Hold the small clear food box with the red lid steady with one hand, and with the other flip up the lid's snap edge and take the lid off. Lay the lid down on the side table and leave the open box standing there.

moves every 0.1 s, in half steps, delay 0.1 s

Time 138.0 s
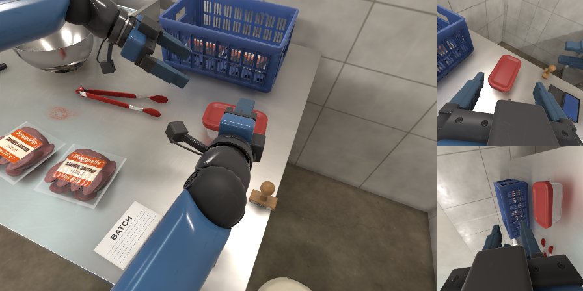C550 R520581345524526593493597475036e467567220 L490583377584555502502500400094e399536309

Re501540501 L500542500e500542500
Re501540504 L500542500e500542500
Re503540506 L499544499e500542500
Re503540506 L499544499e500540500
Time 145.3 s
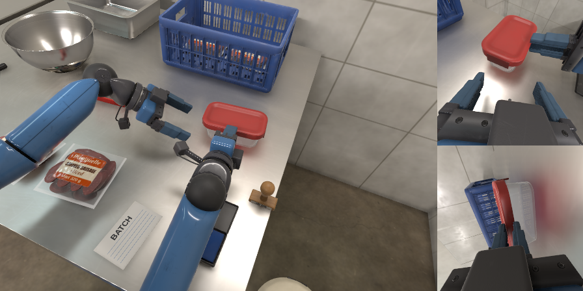C550 R518619368525526593493597475014e474623241 L490623377584555502502500400094e398599308

hold
hold
R499498501
R501500504
R501500504500500500486
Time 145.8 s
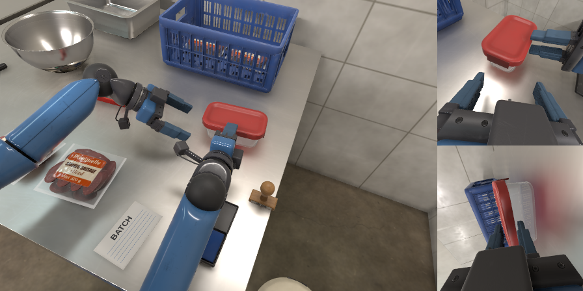C550 R518619368525526593493597475028e474623242 L490623377584555502502500400094e398599308

hold
hold
hold
hold
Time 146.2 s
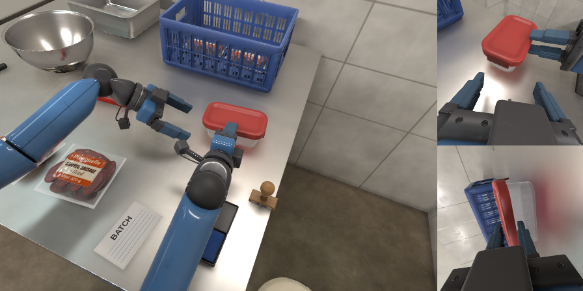C550 R518619369525526593493597475021e474623242 L490623377584555502502500400094e398599308

hold
R500498500500500500495
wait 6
R502498496500490500500
R505500493500480500500
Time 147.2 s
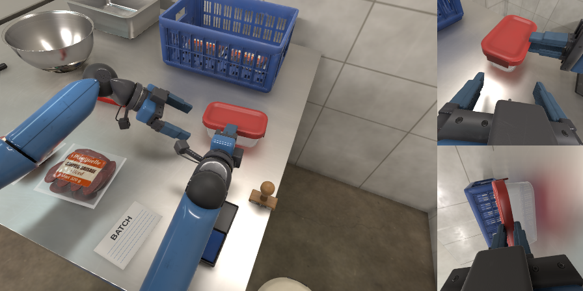C550 R518619369524526593494596475017e475623242 L490623377584555502502500400094e398599309

R507500493500476500500
R506500495500476500500
R505500493500476500500
R505500493500476500500
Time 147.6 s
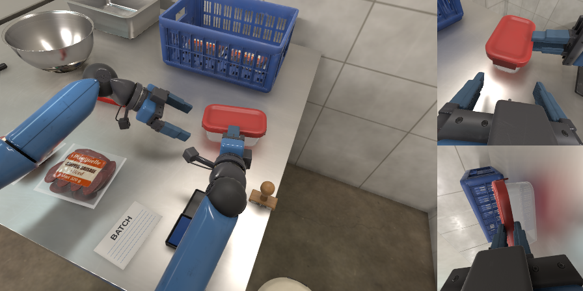C550 R519619367507526596498597474017e479622242 L490623377584555502502500400094e398599308

hold
R501500499500496500500
hold
hold
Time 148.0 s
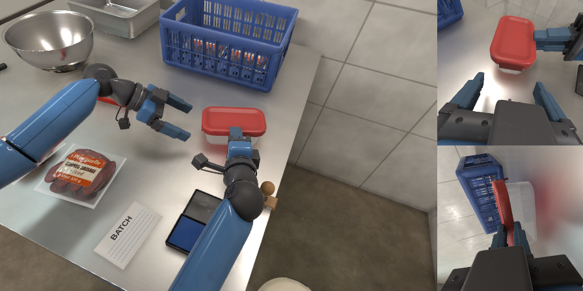C550 R520619367498526597501597474017e481621243 L490623377584555502502500400094e398599309

L520508501
L541518503
L544520501
L535516500
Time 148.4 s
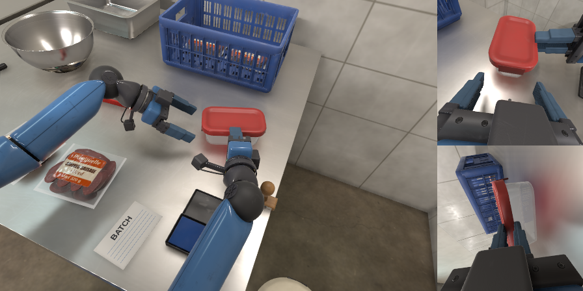C550 R520619367499526597500597474017e481621243 L495625377584554502502500400094e401596310

L533512500
L531512501
L531512501
L530512500
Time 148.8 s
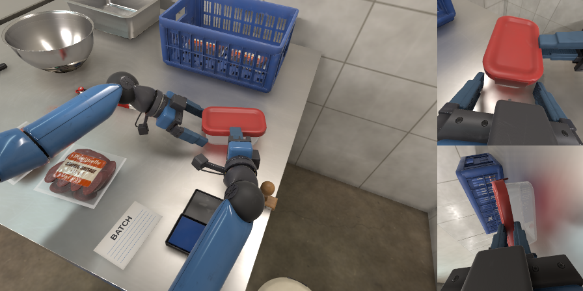C550 R520619367499526597500597474017e481621243 L503629377584554502502500400094e407587313

L518508499
L506502500
hold
L500498500501502499478
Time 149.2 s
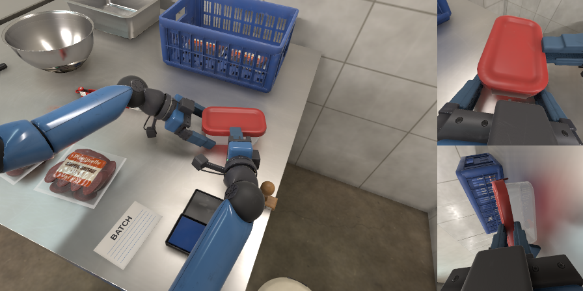C550 R520619367498525597501597475017e481621243 L507630377584555502502500400094e409583314

hold
L499498501500500500500
hold
hold
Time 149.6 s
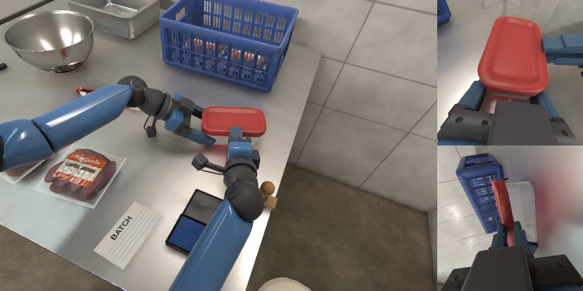C550 R520619367498526597500597474017e481621243 L507630377584554502502500400077e409583314

hold
L500500500500500500492
hold
hold
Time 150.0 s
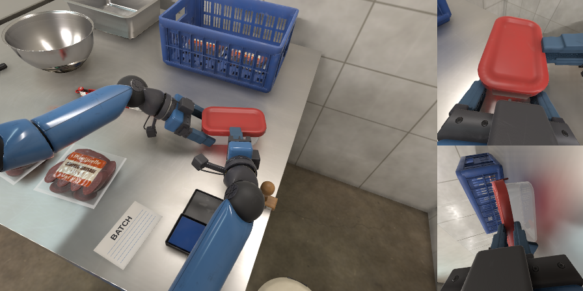C550 R520619367498526597501597474017e481621243 L507630377584554502502501400077e409583314

R500494500
R499490501
R499488501497500500500
R499486501493500501500 L499500499501500501504
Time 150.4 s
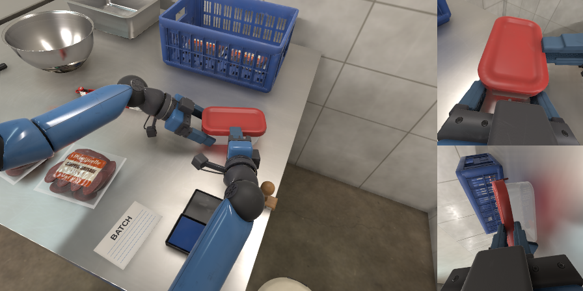C550 R520619367499526596501596474017e481621243 L507630377584554501502500400077e409583314

R500488500487500501500
R500488500486500499500
R501494501492500500500
L500500500
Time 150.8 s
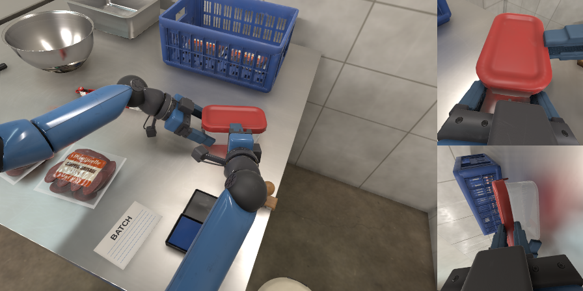C550 R520616367498534594501594466017e482620246 L507630377584554502502501400077e409583314

hold
R499498499
hold
hold
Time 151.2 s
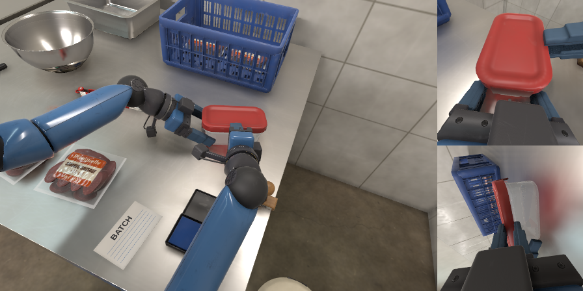C550 R520616367498535594501594465017e482619246 L507630377584554502502501400077e409583314

hold
R501488504497500500500
R500474508494500500500
R498464507
R499462499
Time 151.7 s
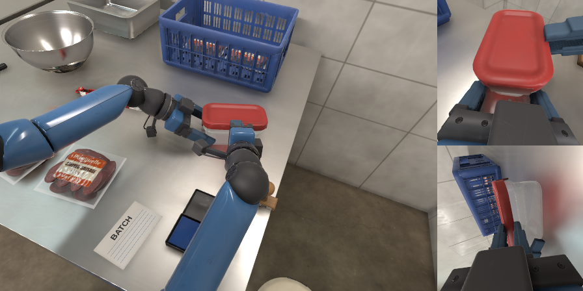C550 R520613368498537593501593463017e483618249 L507630377584554502502501400077e409583314

R500472473497500500500
R501484448
R502494428497500500500
R502502417496500501500
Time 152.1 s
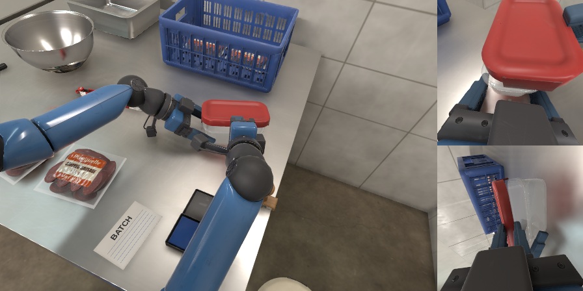C550 R520608361499539592501592461017e482620244 L507630377584554502501501400077e409583314

R501506415496500501500
R499510422497500500500
R500520441497498500500
R502534460497498500500
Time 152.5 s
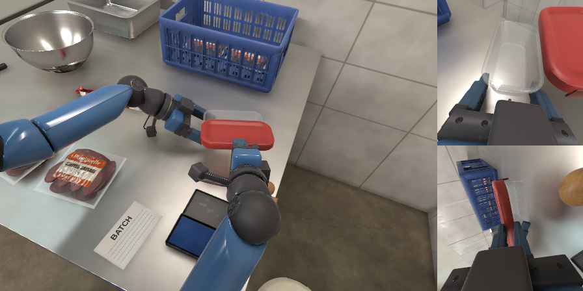C550 R520609343499541591501591459017e479625233 L507630377584554502502501400077e409583314

R501546480
R500554492
R500554497
R500550497
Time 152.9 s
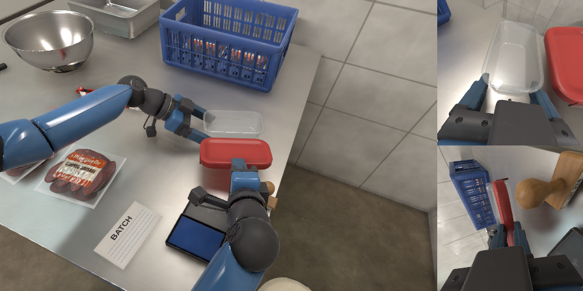C550 R520620339498542591501591458017e475627228 L507630377584554502502501400077e409583314

R500536497
R499522499
R500508500
hold
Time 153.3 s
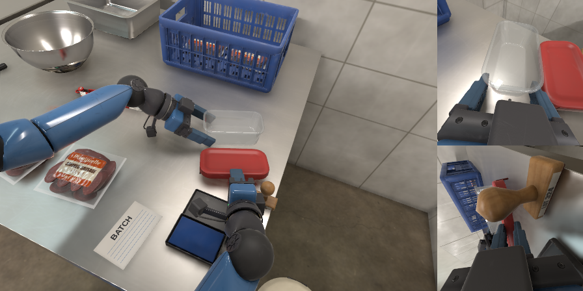C550 R520627339498542591501591458017e474627226 L507630377584554502502501400077e409583314

hold
R500500500500500500519 L500498500500500500517
hold
hold
hold
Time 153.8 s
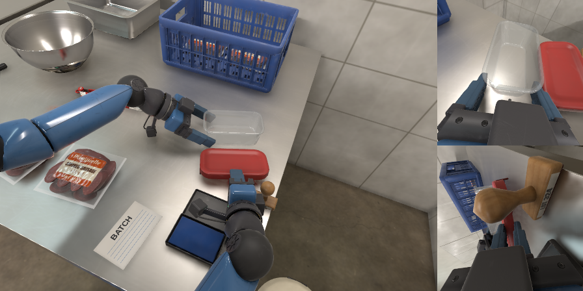C550 R520627339498542591501591458019e474627226 L507630377584554502502501400094e409583314

hold
hold
R499496493 L489494499
R501490480 L463484498
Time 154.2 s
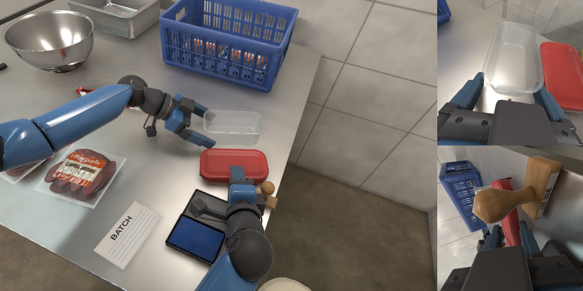C550 R520627338498542591501591458036e474627226 L506629377584554502502501400094e409585314

R500480473 L446478498
R498470472 L442476496
R500458473 L446470498
R500448476 L449460498
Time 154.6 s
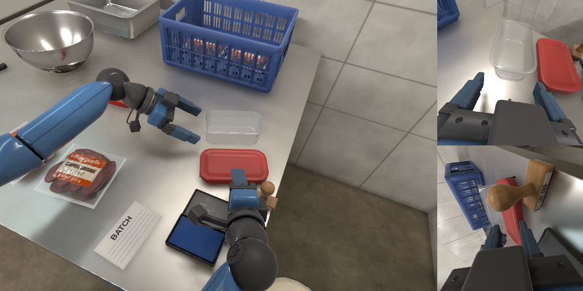C550 R520622333498542591501591458036e473628224 L495625377584554502502501400094e402594310

R501440477 L453448499
R501438477 L458436498
R501454483 L469446499
R500478492 L486474499
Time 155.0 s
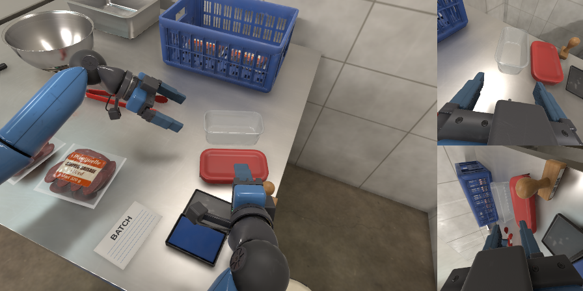C550 R520608328498542591501591458036e476627226 L484612377584554502502501400094e396600309

L497494500
hold
hold
hold
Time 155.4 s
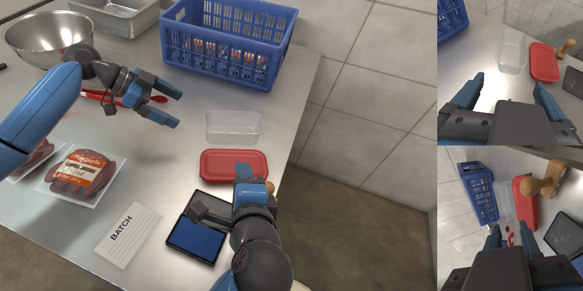C550 R521608327498542591501591458036e476627226 L484611377584554502502501400094e395600309

hold
L501498499
hold
L500498500
hold
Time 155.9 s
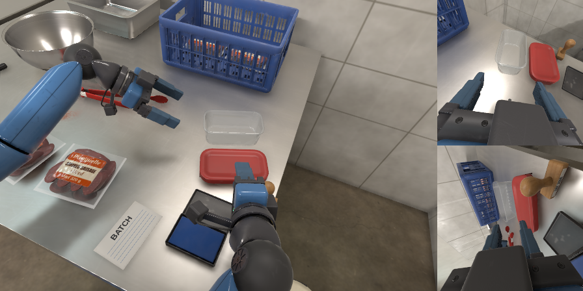C550 R521608327498542591501591458036e476627226 L484611377584554502502501400094e396600309

hold
hold
hold
hold
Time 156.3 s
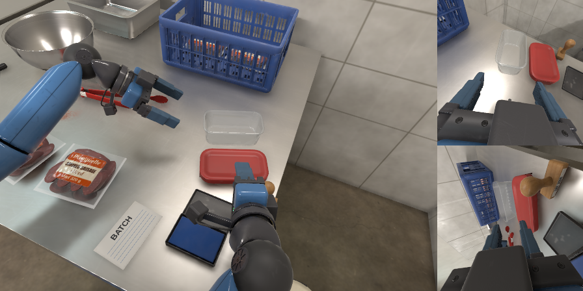C550 R521608327498542591501591458036e476627226 L484611377584554502502501400094e395600309

hold
hold
hold
hold
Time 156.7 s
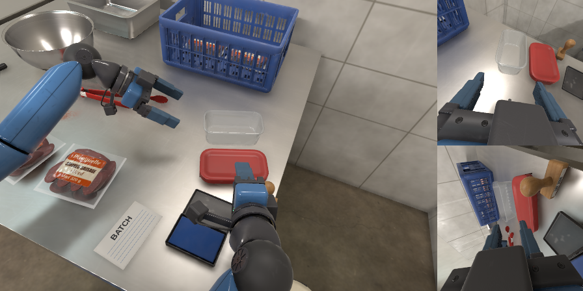C550 R521608327498542591501591458036e476627226 L484611377584554502502501400094e395600309

done
